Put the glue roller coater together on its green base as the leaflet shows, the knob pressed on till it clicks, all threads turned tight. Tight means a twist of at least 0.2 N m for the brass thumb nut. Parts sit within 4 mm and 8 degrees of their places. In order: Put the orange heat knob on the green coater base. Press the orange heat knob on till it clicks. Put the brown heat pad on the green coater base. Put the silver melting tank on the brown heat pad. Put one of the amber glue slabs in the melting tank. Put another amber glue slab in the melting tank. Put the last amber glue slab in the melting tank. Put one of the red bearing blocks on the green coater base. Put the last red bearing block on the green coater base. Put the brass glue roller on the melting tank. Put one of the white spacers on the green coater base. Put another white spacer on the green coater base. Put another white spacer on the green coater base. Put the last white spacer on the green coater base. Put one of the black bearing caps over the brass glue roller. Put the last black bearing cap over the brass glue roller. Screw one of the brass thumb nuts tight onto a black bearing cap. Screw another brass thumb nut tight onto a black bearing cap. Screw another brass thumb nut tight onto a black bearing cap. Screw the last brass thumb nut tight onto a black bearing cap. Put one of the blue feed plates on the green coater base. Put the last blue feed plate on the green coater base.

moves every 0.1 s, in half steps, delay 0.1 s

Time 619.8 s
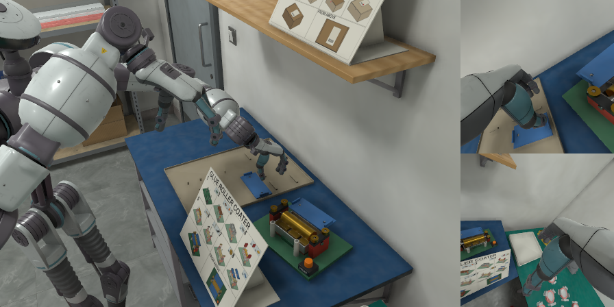C534 R468620455500600501593500464119t521486652i530630654m506630655e378622388 L522748584500600501411501454059t521482653i530403654m506402655e433680662

L441518584498508502500
L452534568
L468536548500502502500
L480540530500502502500
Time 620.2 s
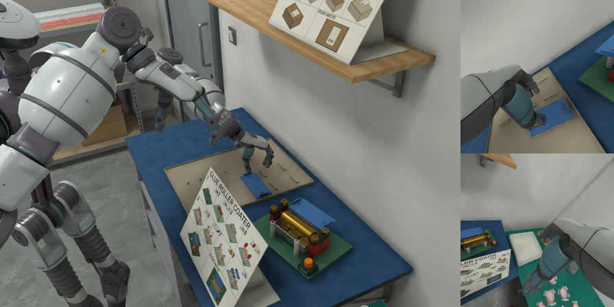C534 R468620455500600501593500464119t521486652i530630654m506630655e378622388 L510752601500600500409500459059t521482653i530402654m506402655e420668679

L490540518
L496534508
L498522502
L498512502
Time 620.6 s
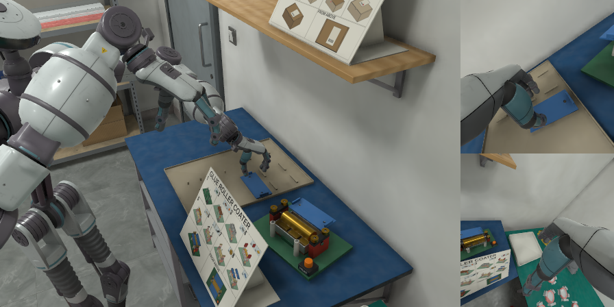C534 R468620455500600501593500464119t521486652i530630654m506630655e378622388 L508760604500600500409500459059t521482653i530402654m506402655e417668681

hold
hold
hold
hold
Le508486498
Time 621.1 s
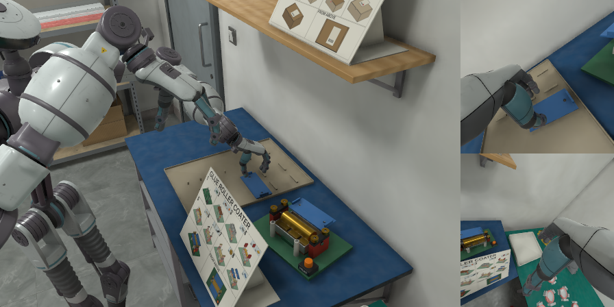C534 R468620455500600501593500464119t521486652i530630654m506630655e378622388 L508761604500600500409500459059t521482653i530402654m506402655e417669681

L500500498e514478498
Le512478498
Le510480498
Le510478498
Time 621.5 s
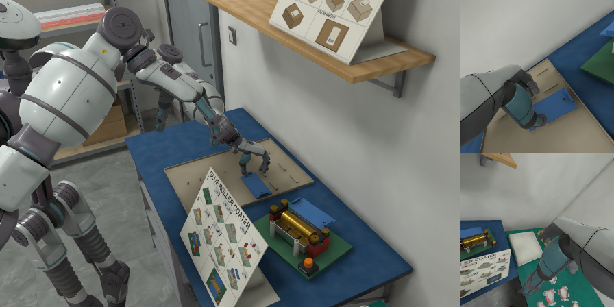C534 R468620455500600501593500464119t521486652i530630654m506630655e378622388 L508761604499600501409500459059t521482653i530402654m506402655e419665680

Le510482498
Le510484498
Le510482498
L500500500e510482496
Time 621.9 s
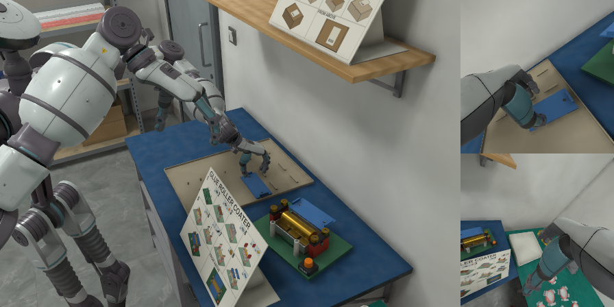C534 R468620455500600501593500464119t521486652i530630654m506630655e378622388 L508761604500600501409500459059t521482653i530402654m506402655e421661680

Le510482496
Le510482496
Le510484496
Le508484496
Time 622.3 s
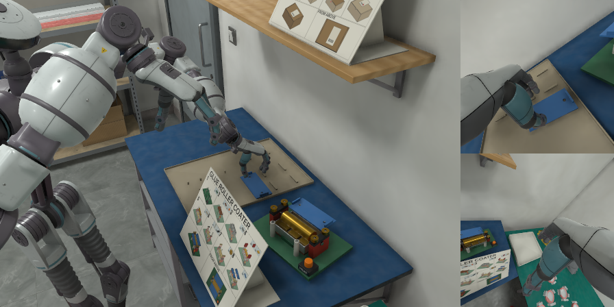C534 R468620455500600501593500464119t521486652i530630654m506630655e378622388 L508761604500600501409500459059t521482653i530402654m506402655e424657679

Le510482494
L500500498
Le510482496
hold
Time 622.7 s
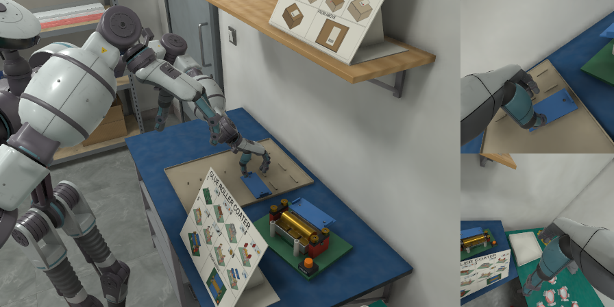C534 R468620455500600501593500464119t521486652i530630654m506630655e378622388 L508761604500600501409500459059t521482653i530402654m506402655e425654678

Le510480494
hold
Le506486498
hold
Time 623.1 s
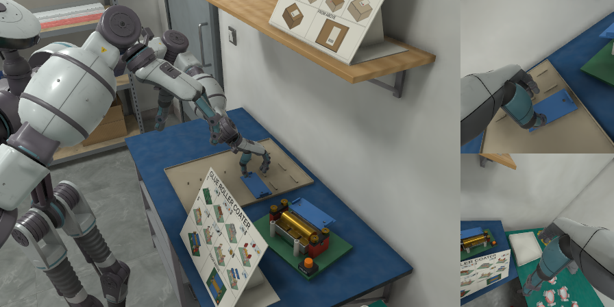C534 R468619455500600501593500464119t521486652i530630654m506630655e377622388 L508761604500600501409500459059t521482653i530402654m506402655e427650677

hold
hold
hold
L500512500
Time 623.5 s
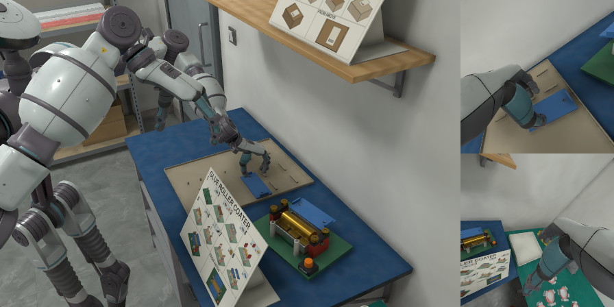C534 R468620455500600501593500464119t521486652i530630654m506630655e378622388 L508761604500600501409500459059t521482653i530402654m506402655e428649677

L502520498t500503500i500497500m500497500
L504524496
L506526496t500502500m500498500
L504534496498502500500
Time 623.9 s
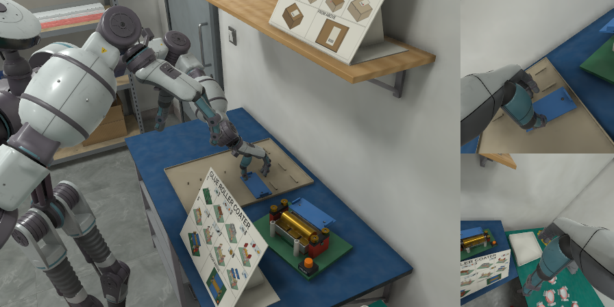C534 R468620455500600501593500464119t521486652i530630654m506630655e378622388 L509765604500600501409500459064t521484653i530400654m506400655e429651676

L502542498
L502540500
L502530500
L500516498
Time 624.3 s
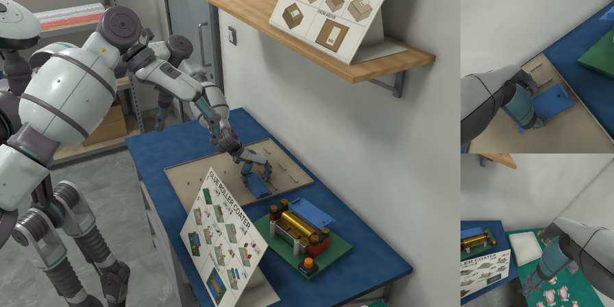C534 R468620455500600501593500464119t521486652i530630654m506630655e378622388 L510773603500600500408500460064t521484653i530400654m506400655e431654673

hold
hold
hold
hold
L500504500
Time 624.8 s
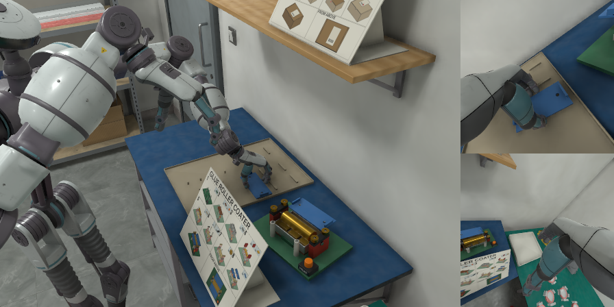C534 R468620455500600501593500464119t521486652i530630654m506630655e378622388 L509774603500600500408500460064t521484653i530400654m506399655e432655673

L500506500
L500506500
L500500500t501500501
hold
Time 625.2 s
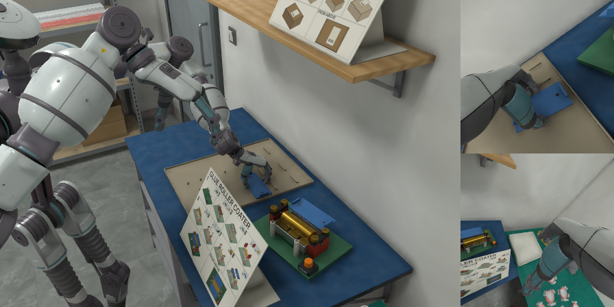C534 R468620455500600501593500464119t521486652i530630654m506630655e378622388 L509775603500600500408500460065t521484653i530400654m506399654e432655672

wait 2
Lt501499500
hold
Lt500501500i500504501m500504500
L500502502i500507501m500507500
